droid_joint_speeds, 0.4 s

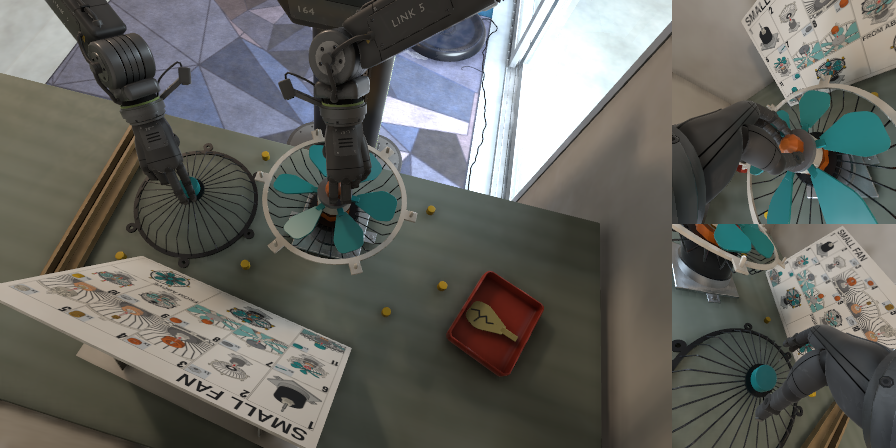R joints 113 64 -122 122 74 -41 30, 480 -192 101, 0 0 -100, 81 58 0, 81, tips 13 -11 103, 20 88 105, 6 90 105, -8 34 55, -18 33 50. L joints 136 18 -132 124 80 -65 121, 463 84 160, 0 1 -100, -93 -36 0, 24, tips 19 -21 104, 20 -60 105, 3 -55 104, -8 -35 48, -18 -35 43. Torso joints 645. Base. Camera 793 144 732, -42 -7 -90, -25 97 4

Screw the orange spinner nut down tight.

[0.00, 0.00, 0.00, 0.01, -0.01, -0.01, 0.01, 0.00, 0.000, 0.000, 0.000, 0.000, 0.000, 0.000, 0.000, 0.000, 0.000, 0.000, 0.000, 0.000, 0.000, 0.000, 0.000, 0.00, 0.00, 0.00, 0.00, 0.00, 0.00, 0.00, 0.49, -0.007, 0.030, -0.002, 0.000, -0.026, 0.000, 0.002, -0.031, 0.001, 0.000, 0.001, 0.004, 0.000, 0.000, 0.000, 0.000, 0.000, 0.000, 0.000]
